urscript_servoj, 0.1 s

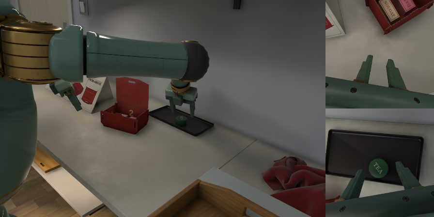R joints 94 49 -104 80 -122 60 21, 638 -340 65, 42 1 -91, 3 -100 0, 67. L joints 108 17 -116 121 -140 66 55, 416 -9 94, 32 -27 -91, -68 -74 -1, 30. Torso joints 292. Base. Camera -258 -651 478, 84 37 -39, 43 -90 6
servoj([1.6423, 0.8584, -1.8150, 1.3971, -2.1252, 1.0393, 0.3729]) # right
rq_move(100) # right
servoj([1.8858, 0.2999, -2.0302, 2.1164, -2.4350, 1.1536, 0.9668]) # left
rq_move(185) # left
set_torso([0.292])
set_base([0.000, 0.000, 0.0000])

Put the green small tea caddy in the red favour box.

servoj([1.6154, 0.8360, -1.8120, 1.3698, -2.1323, 1.0174, 0.3865]) # right
servoj([1.8851, 0.3005, -2.0302, 2.1149, -2.4337, 1.1523, 0.9654]) # left
